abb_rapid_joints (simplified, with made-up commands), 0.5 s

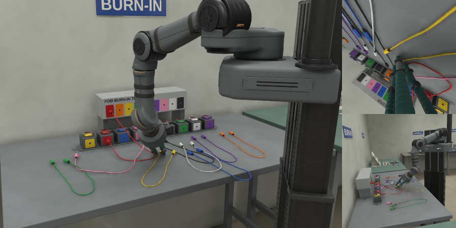R joints -53 89 99 81 69 -55 105, 407 -274 22, 0 -73 -68, 1 68 -73, 24. Torso joints 938. Base. Camera 113 973 526, 19 -95 -26, -98 -20 0
MoveAbsJ [-53.1,88.8,99.0,81.1,69.1,-54.7,104.7], v10, fine, tool0;
g_MoveTo 23.9;
Set_torso [938.4];
Set_base [0.0,0.0,0.0];

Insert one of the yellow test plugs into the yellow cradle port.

MoveAbsJ [-53.4,89.4,100.1,80.9,67.1,-54.7,105.0], v20, fine, tool0;
g_MoveTo 0.0;
